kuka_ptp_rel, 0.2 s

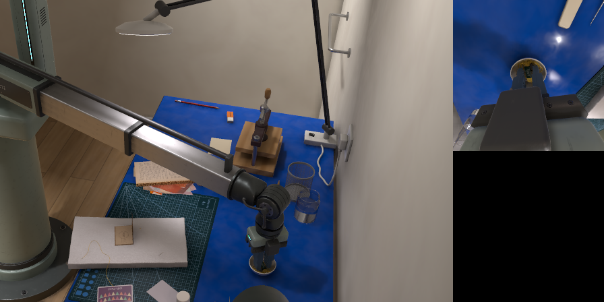R joints -67 90 301 289 0 -90 39, 474 1005 25, 0 0 -100, 47 -88 0, 18. Camera 1457 980 1119, -79 -8 -60, -16 98 8

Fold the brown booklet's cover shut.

; hold
